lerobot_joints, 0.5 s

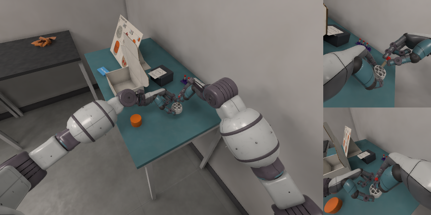R joints 36 24 -30 117 25 -74 64, 667 -13 158, 9 57 -82, 98 -18 -1, 0, tips 21 43 153, 24 71 154, 9 55 79. L joints 39 37 -42 97 87 -39 25, 660 10 90, -22 -84 -50, -97 25 1, 32, tips 22 -22 153, 22 -92 154, 9 -56 78. Torso joints 549. Base. Head 7 48. Camera 132 10 676, 66 9 -75, 13 -99 0
{"right_j1.pos": 35.8, "right_j2.pos": 24.2, "right_j3.pos": -30.2, "right_j4.pos": 116.6, "right_j5.pos": 25.5, "right_j6.pos": -74.4, "right_j7.pos": 64.4, "right_grip.pos": 0, "right_thumb_x.pos": 21.3, "right_thumb_y.pos": 42.8, "right_thumb_z.pos": 152.5, "right_index_x.pos": 24.3, "right_index_y.pos": 70.6, "right_index_z.pos": 154.3, "right_middle_x.pos": 8.7, "right_middle_y.pos": 55.4, "right_middle_z.pos": 79.0, "left_j1.pos": 39.4, "left_j2.pos": 36.9, "left_j3.pos": -41.7, "left_j4.pos": 96.6, "left_j5.pos": 86.9, "left_j6.pos": -38.6, "left_j7.pos": 24.8, "left_grip.pos": 27, "left_thumb_x.pos": 21.7, "left_thumb_y.pos": -21.7, "left_thumb_z.pos": 153.2, "left_index_x.pos": 21.6, "left_index_y.pos": -92.2, "left_index_z.pos": 154.5, "left_middle_x.pos": 8.7, "left_middle_y.pos": -55.9, "left_middle_z.pos": 78.2, "t1.pos": 549.0, "forward.pos": 0.0, "left.pos": 0.0, "turn_left.pos": 0.0, "pan.pos": 7.5, "tilt.pos": 48.4}

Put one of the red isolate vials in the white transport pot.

{"right_j1.pos": 34.3, "right_j2.pos": 24.1, "right_j3.pos": -30.5, "right_j4.pos": 114.9, "right_j5.pos": 24.6, "right_j6.pos": -71.6, "right_j7.pos": 63.7, "right_grip.pos": 0, "right_thumb_x.pos": 22.4, "right_thumb_y.pos": 52.5, "right_thumb_z.pos": 149.8, "right_index_x.pos": 25.1, "right_index_y.pos": 62.4, "right_index_z.pos": 151.5, "right_middle_x.pos": 8.7, "right_middle_y.pos": 55.4, "right_middle_z.pos": 78.8, "left_j1.pos": 39.4, "left_j2.pos": 36.9, "left_j3.pos": -41.7, "left_j4.pos": 96.6, "left_j5.pos": 86.9, "left_j6.pos": -38.6, "left_j7.pos": 24.8, "left_grip.pos": 14, "left_thumb_x.pos": 23.7, "left_thumb_y.pos": -56.7, "left_thumb_z.pos": 144.2, "left_index_x.pos": 27.2, "left_index_y.pos": -57.6, "left_index_z.pos": 144.7, "left_middle_x.pos": 8.7, "left_middle_y.pos": -55.9, "left_middle_z.pos": 78.1, "t1.pos": 549.0, "forward.pos": 0.0, "left.pos": 0.0, "turn_left.pos": 0.0, "pan.pos": 7.4, "tilt.pos": 48.4}
